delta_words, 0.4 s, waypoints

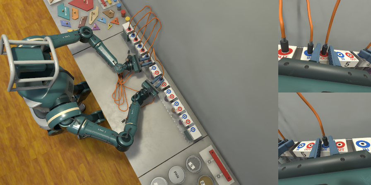R 187 1276 475, 72 6 69, 69 -1 -72, 23. L 120 1278 607, 95 1 30, 30 -1 -95, 23. Base. Camera 1429, 4 96 29, 100 -4 0

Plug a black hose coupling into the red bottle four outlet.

R left 54 down 3 near 53 tipnear 6 cw 6 tipleft 7 L left 51 up 9 near 3 cw 7 tipleft 3 B500500500
